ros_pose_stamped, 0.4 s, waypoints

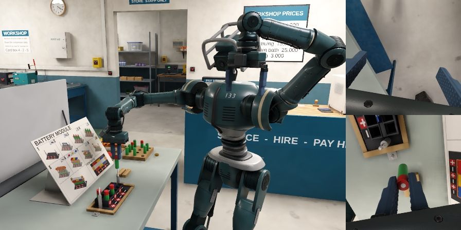R 492 -299 133, -1 -1 -100, 56 -83 0, 17. L 330 255 494, 0 0 -100, 0 100 0, 110. Base. Camera 1078 711 610, -67 -71 -23, -73 68 1
right_pose: {position: {x: 0.4915, y: -0.2989, z: 0.1334}, orientation: {x: 0.955, y: 0.296, z: -0.007, w: 0.001}}
right_gripper: {position: 0.0170}
left_pose: {position: {x: 0.3299, y: 0.2546, z: 0.4937}, orientation: {x: 0.000, y: 1.000, z: 0.000, w: 0.000}}
left_gripper: {position: 0.1100}
base: {forward: 0.0000, left: 0.0000, turn_left: 0.000}

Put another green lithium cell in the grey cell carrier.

right_pose: {position: {x: 0.6000, y: -0.2152, z: 0.1161}, orientation: {x: 0.955, y: 0.297, z: -0.003, w: 0.002}}
right_gripper: {position: 0.0000}
left_pose: {position: {x: 0.3297, y: 0.2547, z: 0.4937}, orientation: {x: 0.000, y: 1.000, z: 0.000, w: 0.000}}
base: {forward: -0.0002, left: 0.0000, turn_left: 0.000}
